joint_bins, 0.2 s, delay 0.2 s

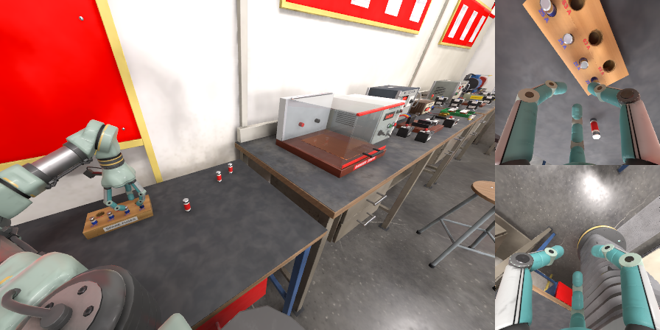R joints 135 42 -126 118 -88 87 38, 422 -206 959, 0 -1 -100, -100 3 0, 50, tips 0 -33 146, 29 16 147, -28 17 147. L joints 96 114 -80 101 -138 132 7, 183 663 895, 0 0 -100, 36 93 0, 38, tips 0 27 147, 24 -13 146, -23 -14 147. Torso joints 246. Base. Head 40 30. Camera 102 69 1307, 66 55 -51, 64 -77 0

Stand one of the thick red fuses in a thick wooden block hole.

128 128 128 129 128 127 129 89 128 128 128 128 128 128 128 128 128 143 109 112 131 129 128 162 68 128 128 128 128 128 128 128 128 128 129 128 128 128 128 128
